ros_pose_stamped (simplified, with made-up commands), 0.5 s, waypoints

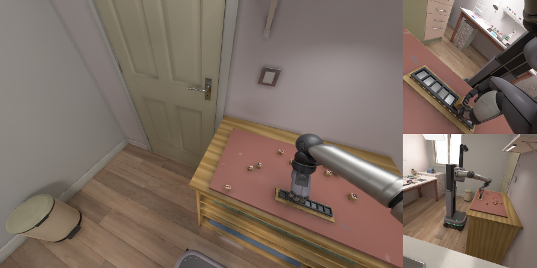R 449 -208 920, 13 -19 -97, -99 2 -13, 9, tips 12 23 104, 13 53 106, 6 36 61, -8 34 55. Base. Head 23 45. Camera 127 31 1437, 65 28 -71, 40 -92 0
pose: {position: {x: 0.4489, y: -0.2075, z: 0.9204}, orientation: {x: 0.691, y: -0.713, z: 0.114, w: 0.021}}
gripper: {position: 0.0094}
thumb: {thumb_x: 0.0124, thumb_y: 0.0228, thumb_z: 0.1042}
index: {index_x: 0.0127, index_y: 0.0533, index_z: 0.1056}
middle: {middle_x: 0.0055, middle_y: 0.0364, middle_z: 0.0607}
ring: {ring_x: -0.0084, ring_y: 0.0344, ring_z: 0.0545}
base: {forward: 0.0000, left: 0.0000, turn_left: 0.000}
head: {pan: 0.406, tilt: 0.784}

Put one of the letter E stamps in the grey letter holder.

pose: {position: {x: 0.4463, y: -0.2096, z: 0.9125}, orientation: {x: 0.696, y: -0.713, z: 0.084, w: -0.024}}
gripper: {position: 0.0069}
thumb: {thumb_x: 0.0124, thumb_y: 0.0242, thumb_z: 0.1039}
index: {index_x: 0.0128, index_y: 0.0517, index_z: 0.1052}
middle: {middle_x: 0.0055, middle_y: 0.0364, middle_z: 0.0608}
ring: {ring_x: -0.0084, ring_y: 0.0344, ring_z: 0.0546}
